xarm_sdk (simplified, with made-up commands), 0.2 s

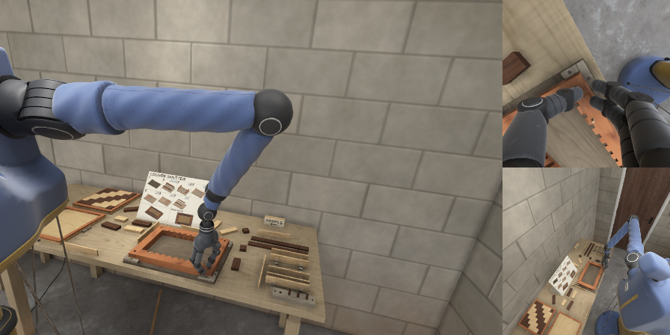R 206 -642 72, 1 -1 -100, -58 82 -1, 12, tips 0 -17 175, 15 18 178, -15 17 178. Base. Camera -637 -641 790, 94 -18 -29, -16 -98 9
arm.set_servo_cartesian([205.8, -642.4, 71.7, -179.5, 0.0, -144.7])
arm.set_gripper_position(65)
arm.move_thumb(0.0, -16.8, 175.0)
arm.move_index(15.2, 17.8, 178.1)
arm.move_middle(-15.2, 16.8, 178.1)
base.move(0.0, 0.0, 0.0)

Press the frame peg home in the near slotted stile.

arm.set_servo_cartesian([204.1, -644.5, 78.2, -180.9, -0.2, -145.2])
arm.set_gripper_position(126)
arm.move_thumb(0.0, -25.8, 179.0)
arm.move_index(15.2, 19.8, 178.0)
arm.move_middle(-15.2, 19.8, 178.1)
